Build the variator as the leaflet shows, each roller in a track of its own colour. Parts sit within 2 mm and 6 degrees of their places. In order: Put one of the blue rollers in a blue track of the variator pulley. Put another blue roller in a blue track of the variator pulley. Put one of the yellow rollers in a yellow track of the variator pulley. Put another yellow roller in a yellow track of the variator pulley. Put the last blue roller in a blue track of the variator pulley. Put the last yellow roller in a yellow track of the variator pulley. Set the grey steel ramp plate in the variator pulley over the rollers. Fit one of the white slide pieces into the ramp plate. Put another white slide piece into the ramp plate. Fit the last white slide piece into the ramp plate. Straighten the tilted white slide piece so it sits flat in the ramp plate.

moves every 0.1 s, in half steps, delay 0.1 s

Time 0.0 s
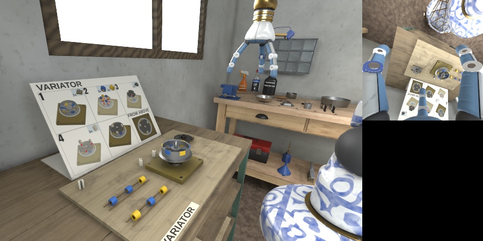C519 R565504413500600500439500421142t500418647i571541647m429541647e614456350

hold
R491500492t500506500i495497500m505497500
R475500481t500512500i490494500m510494500
R462500473t500511500i490494500m510494500
R455500468t500509499i491495499m509495499
R466500474t500506500i491495500m509495500
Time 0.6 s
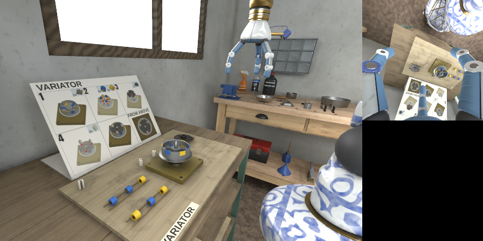C519 R560504409500600501439501421123t500430647i560535647m440535647e613456349

R484500487t500505500i490495500m510495500
Rt500506500i490494500m510494500
Rt500507500i490494500m510494500
Rt500508500i490494500m510494500
Rt500508500i490494500m510494500
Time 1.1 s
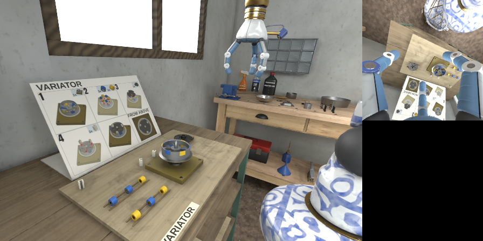C519 R556504407500600500439500421094t500440647i546527647m454527647e612456349

Rt500508500i490494500m510494500
Rt500508500i490494500m510494500
Rt500508500i489494500m511494500 B500503501
Rt500511500i489494500m511494500 B500512505
Rt500512500i489494500m511494500 B499523510
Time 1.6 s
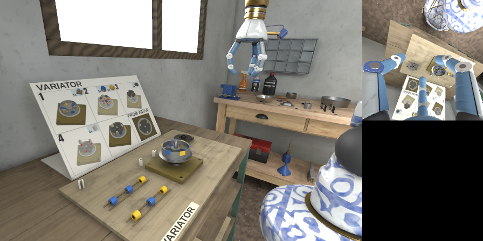C519 R556504406500600500439500421063t500453647i531518647m469518647e612456349

Rt500512500i490494500m510494500 B498534514
Rt500512500i495497500m505497500 B498541516
Rt500513500i496498500m504498500 B498544518
Rt500507500i498499499m502499499 B498545519
Rt500507497i488493495m512493495 B498542518
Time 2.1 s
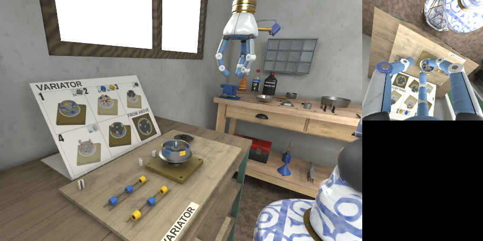C519 R540504386500600500444500417033t500473647i520512647m480512647e601456334

Rt500503500i499499500m501499500 B498535514
Rt500506499i495497498m505497498 B498526510
Rt500514495i487492492m513492492 B499516506
Rt500499500i503502501m497502501
Rt500496502i508504503m492504503
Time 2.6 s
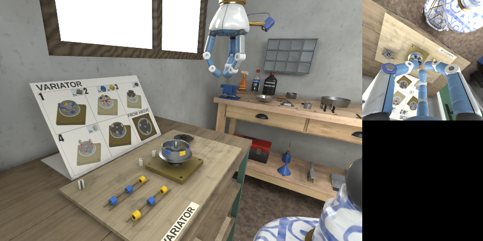C519 R530504370500600501447501415007t500485643i508505641m492505641e591456319

hold
Ri505503502m495503502
hold
hold
hold
R496500497
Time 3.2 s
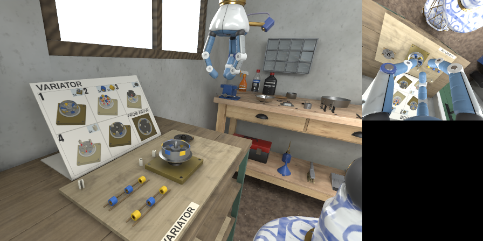C519 R530504371500600500447500415028t500478647i519511646m481511646e591456319

R483504493504504501500
R466508484506510501500e482498485
R448514473508514501500e470496476
R431526465510518502500e461496477
R420542459510520502500e455498478
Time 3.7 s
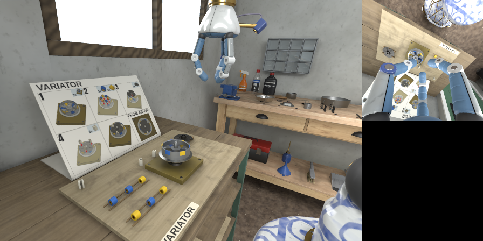C519 R522506367499600505441504420028t500478647i519511646m481511646e588455316

R413556454508524501500
R409570450504526503500
R414582446500526502500e442508496
R422590446495526503500e444510504
R434592448491526505500e451510512
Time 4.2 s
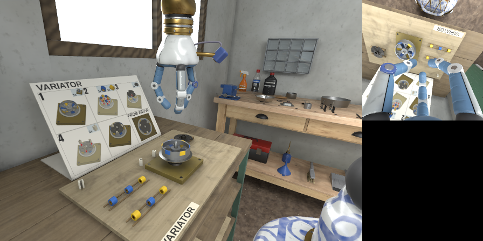C519 R499524354501600510424507435028t500478647i519511646m481511646e573456312

R446584448491524505500e457510515
R459570454489522502500e467510516
R472554463489518502500e475508516
R482536475491512503500e486506512
R492518488
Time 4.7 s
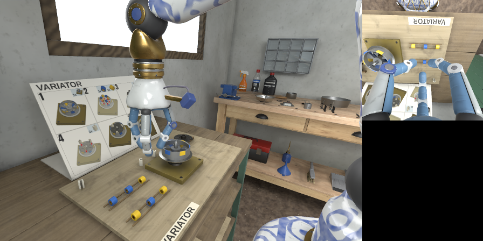C519 R487543342501600501413501451028t500478647i519511646m481511646e561459316

hold
hold
R500498500
hold
R500512500
R500538500
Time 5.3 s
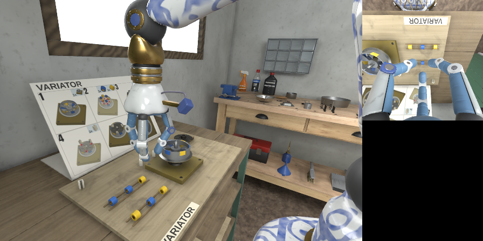C519 R486545341500600500412500452028t500478647i519511646m481511646e561459316

R500566498
R500588498500502500500
R502590498
R502572500
R502550500
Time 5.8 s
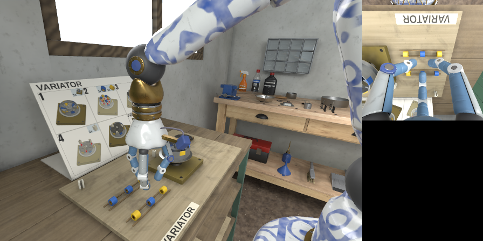C519 R486564340500600500412500453028t500478647i519511646m481511646e555462318

R500534498
R500520498
hold
hold
hold
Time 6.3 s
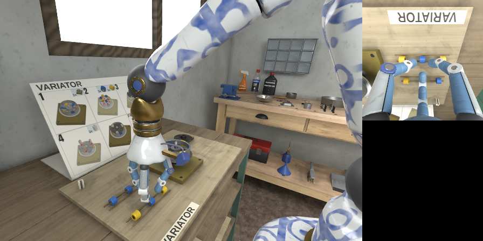C519 R487571340500600500412500453028t500478647i519511646m481511646e551463319

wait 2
R500512500
R500524500500498500500t500503500i498499500m502499500
R500526502t500505500i496498500m504498500
R502518500t500505500
R500510500t500505500i496498500m504498500
